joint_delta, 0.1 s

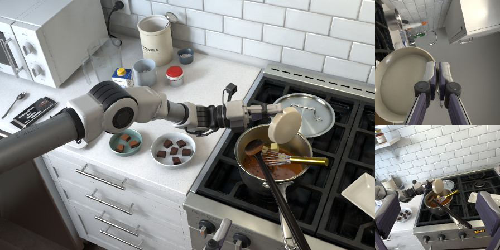R joints 158 -1 128 125 -68 37, 569 -76 1418, 64 76 -7, 74 -64 -22, 96. L joints 90 22 46 133 -67 107, 846 400 1146, 92 -36 14, -22 -17 96, 3. Torso joints 845. Camera 408 -361 1976, 17 68 -71, 95 -31 -7

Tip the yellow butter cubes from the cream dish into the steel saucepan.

R500500500500500499500 L499500502508498499497
